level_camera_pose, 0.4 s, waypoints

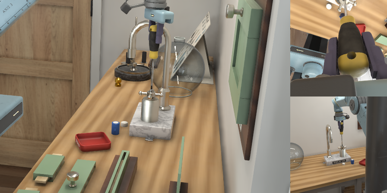R 39 271 1394, -2 100 -2, 50 -1 -87, 31. Base. Camera 1415, 2 32 95, 100 -6 0
R510568598498600498550499413031 B500500500

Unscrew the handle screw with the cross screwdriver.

R508569596500600497599499485001
